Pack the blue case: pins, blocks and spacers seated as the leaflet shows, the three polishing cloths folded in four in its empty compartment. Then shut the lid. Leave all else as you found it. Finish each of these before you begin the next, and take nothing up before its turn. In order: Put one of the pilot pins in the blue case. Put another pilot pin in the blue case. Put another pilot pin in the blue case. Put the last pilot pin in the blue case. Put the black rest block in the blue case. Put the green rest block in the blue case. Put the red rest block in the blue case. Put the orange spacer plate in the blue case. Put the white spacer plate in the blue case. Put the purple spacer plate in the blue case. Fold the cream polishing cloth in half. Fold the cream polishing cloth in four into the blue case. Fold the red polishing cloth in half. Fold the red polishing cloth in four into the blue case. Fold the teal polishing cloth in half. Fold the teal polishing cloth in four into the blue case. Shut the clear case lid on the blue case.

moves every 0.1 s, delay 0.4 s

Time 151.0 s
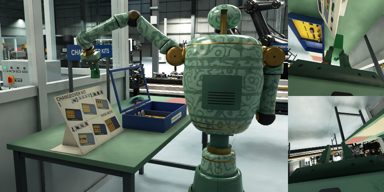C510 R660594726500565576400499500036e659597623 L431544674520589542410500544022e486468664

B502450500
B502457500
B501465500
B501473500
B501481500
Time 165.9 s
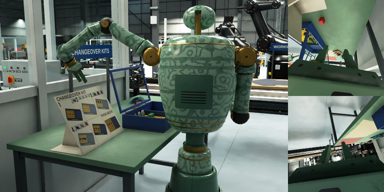C510 R625594734499565576400499500036e625597631 L405560697541582539432500573050e445477673

L517521506501517498500
L518520503501517498500
L519519500501517498500
L519518497500517499500
L520518494500518499500
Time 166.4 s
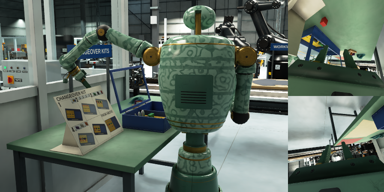C510 R625594734499565576400499500036e625597631 L414572703557578526458500591050e441486675

L521517491500518500500
L521517488500517500500
L520517487500517501500
L520519487500517501500
L521521487499518501500
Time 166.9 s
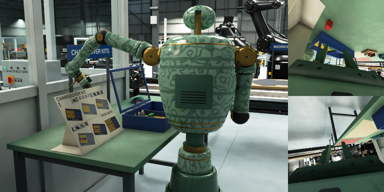C510 R625594734499565576400499500036e625597631 L424583702565576507490499599050e439492677

L521524486499518500500
L519527487500516500500
L517529489500514501500
L512528492500510501500
L507524495500507500500
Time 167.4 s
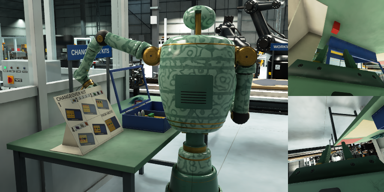C510 R625594734499565576400499500036e625597631 L435592696563577488519500598050e439493679

L504519497
L502514499
hold
L500501500
hold
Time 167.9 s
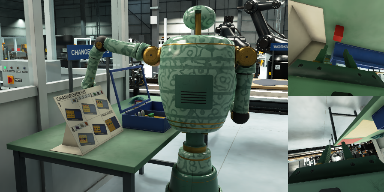C510 R625594734499565576400499500036e625597631 L443608691559576473542500591050e437501681

hold
L501501499501500502500
L501502499502500504500
L501503499503500505500
L501504499503500506500
L501505499503500507500
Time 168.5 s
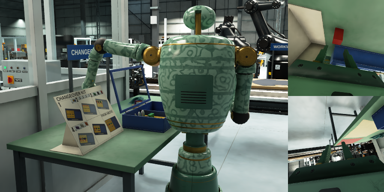C510 R625594734499565576400499500036e625597631 L443610691559577473542500591050e436505681

L501506499503500508500
L501507499503500508500
L501507499503500507500
L501510499504500507500
L501514499503500506500
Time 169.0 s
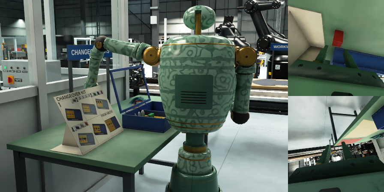C510 R625594734499565576400499500036e625597631 L443612690551583477542500591050e437501681

L501513499502500504500
L501510500
L500505500
hold
L500500499
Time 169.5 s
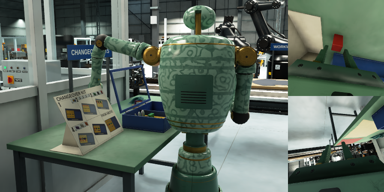C510 R625594734499565576400499500036e625597631 L444618690539590482542500591050e438500681

hold
L500500500500500500460
L500500500500500500460
L500500500500500500460
L501499500500500500490
L501499500500500500490
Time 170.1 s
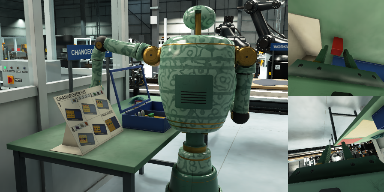C510 R625594734499565576400499500036e625597631 L444621690538591483542500591050e437502681

L500500499500500500490
hold
hold
L500499500
hold
hold
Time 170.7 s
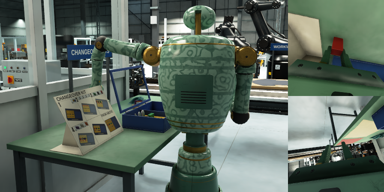C510 R625594734499565576400499500036e625597631 L444621690538591483542500591030e437502681

L500496500
L500492500
L500486500499500498500
L499482500498500497500
L498477501498500495500
L497473502497500492500
L496471502496498491500
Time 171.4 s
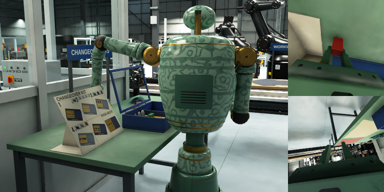C510 R625594734499565576400499500036e625597631 L444619690538591483541500591030e437500681

L494471504496496490500
L490472506497493491500
L486474508497490493500
L483476510498487495500
L482478511499485497500
